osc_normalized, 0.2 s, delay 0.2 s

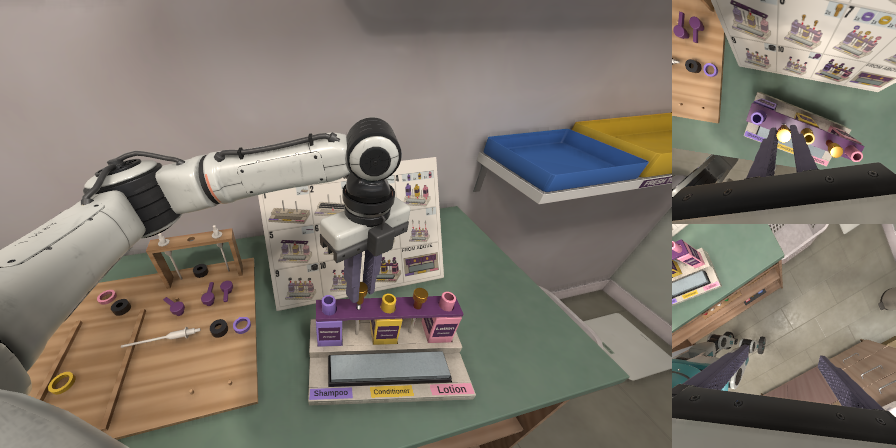R 297 -412 387, 0 0 -100, 0 -100 0, 128. L 462 143 178, 0 0 -100, 85 -53 0, 24. Base. Head 26 38. Camera 148 38 580, 71 34 -62, 44 -90 0

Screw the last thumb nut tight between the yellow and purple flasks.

[0.000, 0.000, 0.000, 0.000, 0.000, 0.000, -1.00, -0.004, -0.004, -0.013, 0.000, 0.000, 0.000, 0.86, 0.000, 0.000, 0.000, 0.000, 0.000]
